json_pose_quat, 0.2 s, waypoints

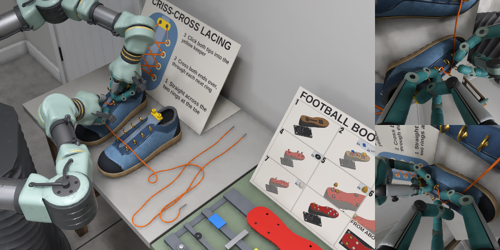R 481 65 120, 50 65 -57, -71 -6 -70, 18, tips 0 24 114, 12 7 146, -12 7 146. L 518 102 109, -38 3 -92, -63 -75 23, 12, tips 0 -28 101, 4 -6 145, -5 -5 145. Base. Camera 461 -954 1000, 18 69 -70, 97 -26 0
{"right": {"position": [0.481, 0.065, 0.120], "rotation": [0.465, -0.729, 0.501, -0.024], "gripper": 0.018, "thumb": [0.000, 0.024, 0.114], "index": [0.012, 0.007, 0.146], "middle": [-0.012, 0.007, 0.146]}, "left": {"position": [0.518, 0.102, 0.109], "rotation": [0.054, 0.915, -0.353, -0.187], "gripper": 0.012, "thumb": [0.000, -0.028, 0.101], "index": [0.004, -0.006, 0.145], "middle": [-0.005, -0.005, 0.145]}, "base": [0.000, 0.000, 0.000]}

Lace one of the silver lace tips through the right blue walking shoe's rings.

{"right": {"position": [0.479, 0.064, 0.121], "rotation": [0.465, -0.730, 0.501, -0.024], "thumb": [0.000, 0.024, 0.115]}, "left": {"position": [0.518, 0.101, 0.111], "rotation": [-0.048, 0.923, -0.351, -0.147], "gripper": 0.023, "index": [-0.015, -0.003, 0.132], "middle": [0.015, -0.002, 0.133]}}
